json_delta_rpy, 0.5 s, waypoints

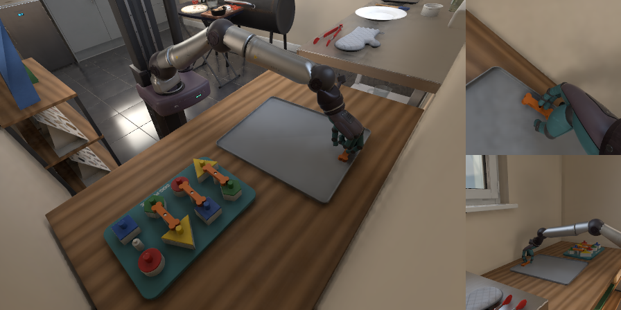R 800 231 31, 0 0 -100, 98 18 0, 29, tips 15 25 124, 24 70 126, 6 68 125, -10 40 66, -22 39 59. Base. Camera 1000 -356 564, -56 41 -72, 64 77 -7

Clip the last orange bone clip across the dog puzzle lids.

{"arm": {"position": {"x": -10.8, "y": 11.2, "z": 5.7}, "rotation": {"roll": -0.1, "pitch": 0.3, "yaw": 0.0}, "grip": 0.29, "thumb": {"thumb_x": 0.1, "thumb_y": -0.2, "thumb_z": 0.0}, "index": {"index_x": 1.0, "index_y": -2.2, "index_z": -1.2}, "middle": {"middle_x": 0.0, "middle_y": -0.5, "middle_z": 0.3}, "ring": {"ring_x": 0.0, "ring_y": 0.0, "ring_z": -0.2}, "little": {"little_x": 0.2, "little_y": 0.0, "little_z": -0.6}}, "base": {"forward": -0.1, "left": -0.1, "turn_left": 0.0}}
